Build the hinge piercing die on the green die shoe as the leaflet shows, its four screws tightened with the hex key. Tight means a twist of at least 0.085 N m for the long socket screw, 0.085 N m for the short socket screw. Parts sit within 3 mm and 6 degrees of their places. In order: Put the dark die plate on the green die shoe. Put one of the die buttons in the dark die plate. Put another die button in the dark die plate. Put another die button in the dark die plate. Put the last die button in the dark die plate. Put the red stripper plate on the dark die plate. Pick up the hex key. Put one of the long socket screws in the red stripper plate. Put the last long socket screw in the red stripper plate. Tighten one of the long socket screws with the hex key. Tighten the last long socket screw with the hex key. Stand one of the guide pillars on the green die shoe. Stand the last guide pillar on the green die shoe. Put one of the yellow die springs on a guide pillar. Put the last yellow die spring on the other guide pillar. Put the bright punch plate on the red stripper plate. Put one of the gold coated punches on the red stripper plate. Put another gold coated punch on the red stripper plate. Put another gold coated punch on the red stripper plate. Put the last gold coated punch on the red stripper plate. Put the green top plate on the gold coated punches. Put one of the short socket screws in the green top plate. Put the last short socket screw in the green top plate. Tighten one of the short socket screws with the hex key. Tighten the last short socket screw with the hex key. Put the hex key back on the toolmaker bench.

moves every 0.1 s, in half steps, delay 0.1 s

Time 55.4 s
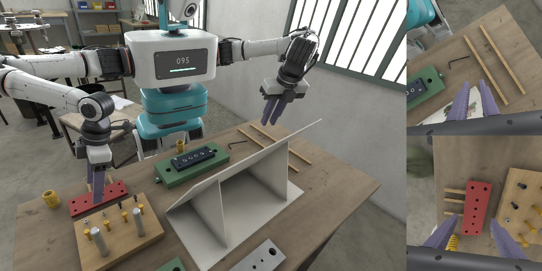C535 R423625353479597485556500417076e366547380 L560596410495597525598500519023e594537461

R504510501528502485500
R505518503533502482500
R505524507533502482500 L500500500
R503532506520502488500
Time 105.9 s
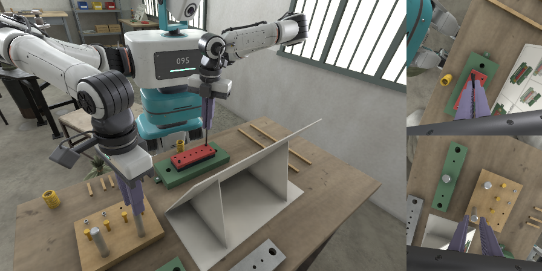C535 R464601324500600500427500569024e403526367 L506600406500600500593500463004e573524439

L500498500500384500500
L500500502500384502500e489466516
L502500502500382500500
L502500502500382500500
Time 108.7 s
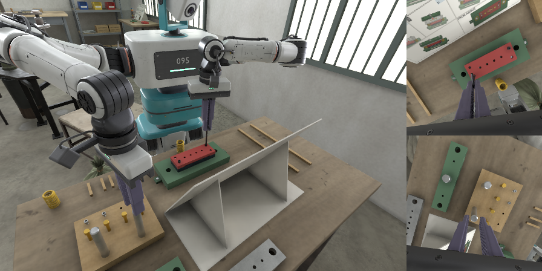C535 R464601324500600500427500569024e403526367 L506602407500600500401500485004e575541434

L502502500500618500500e504522497
L502502500500618500500
L502502500500610500500
L500502500500568500500e502508500
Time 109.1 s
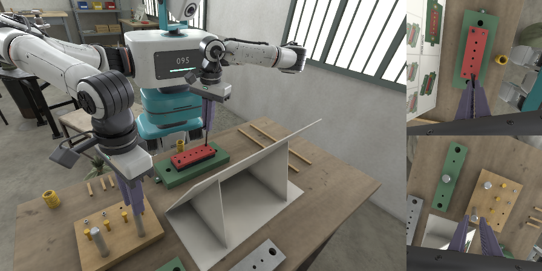C535 R464601324500600500427500569024e403526367 L506602406500600500426500567004e576546433

L500502500500524500500
hold
hold
L500494500
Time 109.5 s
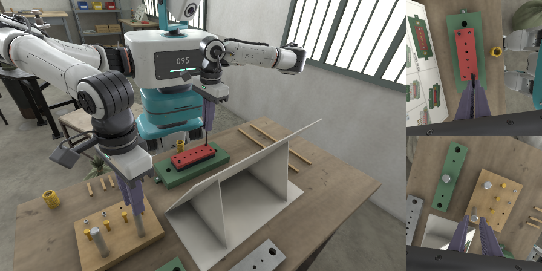C535 R464601324500600500427500569024e403526367 L506602406500600500441500581004e576547433

L500486500500490500500
L500488500500450500500
L498494500500406500500
L498498500500386500500e501476506
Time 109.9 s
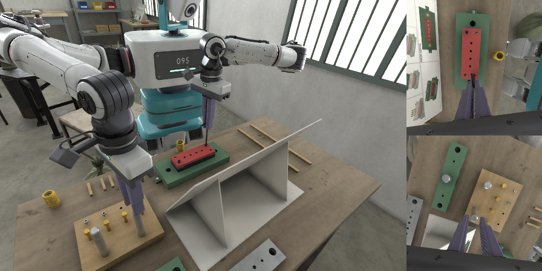C535 R464601324500600500427500569024e403526367 L506600406500600500429500570004e575545433

L498500500500384500500
L498500500500384500500
L498500500500382500500e499474506
L498500498500382500500
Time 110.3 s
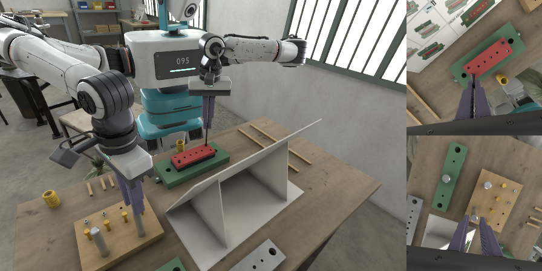C535 R464601324500600500427500569024e403526367 L506600407500600500402500480004e575541434

L500500498500382500500
L500500498500384500500e499474508
L500500498500384500500
L500500498500382500500
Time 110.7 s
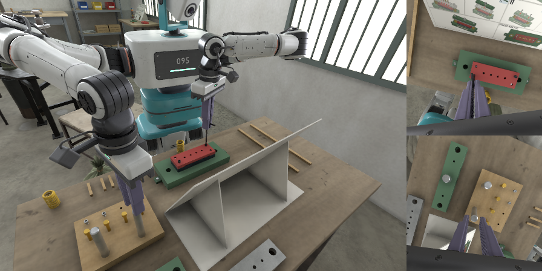C535 R464601324500600500427500569024e403526367 L506600406500600500444500417004e575535435

L500500500500382500500e496468511
L500500500500382500500
L500498498500384500500
L502500498500384500500e496472511
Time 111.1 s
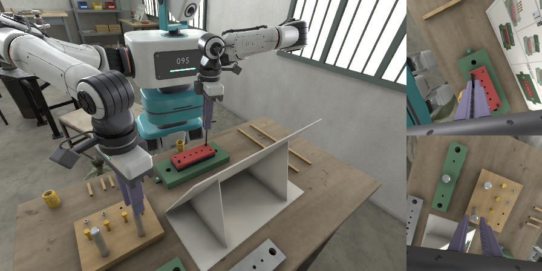C535 R464601324500600500427500569024e403526367 L505600406500600500540500408004e574529437

L502500500500382500500
L502500500500382500500
L502500500500384500500e490466514
L502498500500384500500
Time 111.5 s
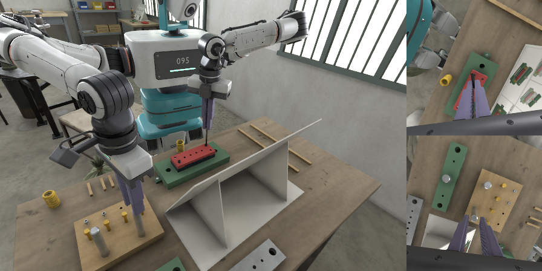C535 R464601324500600500427500569024e403526367 L506600406500600500593500463004e572523439

L500498502500382502500
L500500502500382502500e487464517
L502500502500382500500
L500500502500384500500
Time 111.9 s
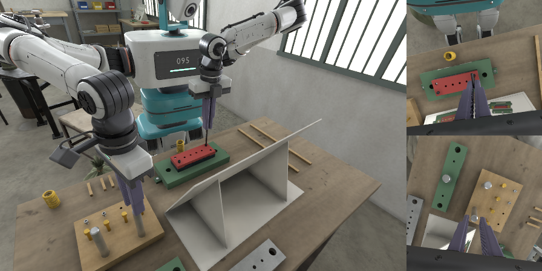C535 R464601324500600500427500569024e403526367 L506600406500600501581500558004e569515442

L500502502500392500500e479464516
L502506500500432500500
L500510500500484500500
L500512500500542500500
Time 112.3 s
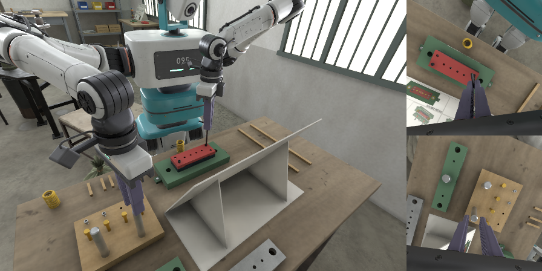C535 R464601324500600500427500569024e403526367 L506601406500600500532500595004e565508445

L500508498500588500500
L500504498500608500500e517536485
L500502498500610500500
L500502498500610500500
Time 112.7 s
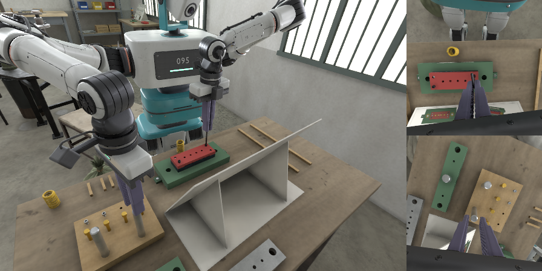C535 R464601324500600500427500569024e403526367 L506602406500600500582500557004e568514443

L500502498500612500500e514532485
L500502498500612500500
L498502498498612500500
L498502500498610500500e508530490
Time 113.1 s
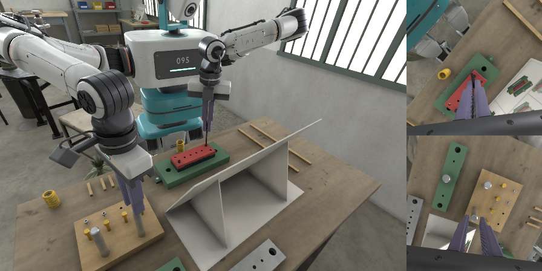C535 R464601324500600500427500569024e403526367 L506602406500600501597500477004e571521439

L500502500500610500500
L500502500500612500500
L500502500500612500500e506526491
L500502500500610500500
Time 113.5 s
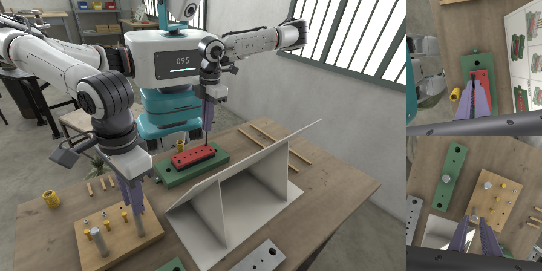C535 R464601324500600500427500569024e403526367 L506602406500600500547500412004e574528437

L500502500498610500500
L500502500498610500500e505524495
L500502500500610500500
L500502500500612500500
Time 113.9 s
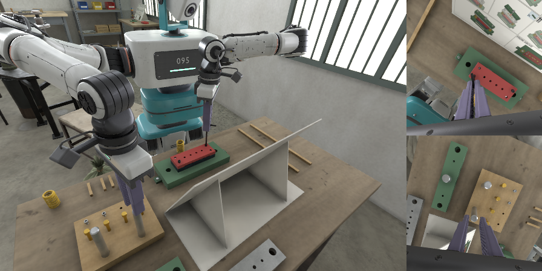C535 R464601324500600500427500569024e403526367 L506602406500600500467500406004e575533436

L500502502498612500500e503522495
L500502502498610500500
L500502500500604500500
L500502500500568500500
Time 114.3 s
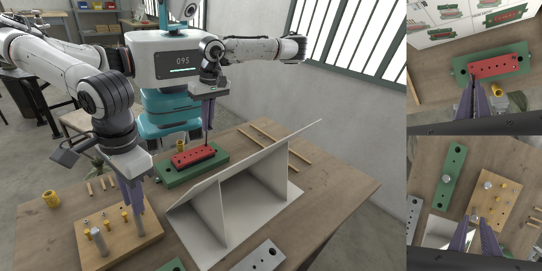C535 R464601324500600500427500569024e403526367 L506602406500600500413500451005e575538434

hold
hold
hold
L500502500502480498500e496490499
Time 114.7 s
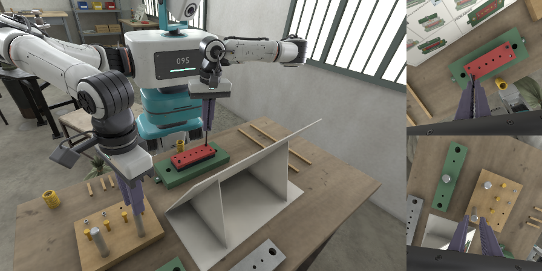C535 R464601324500600500427500569024e403526367 L506602406499600499402499478005e576541434

L500498500502458500500
L500484500502460500500
L498468498500466500500
L493468493500448500500e488466502
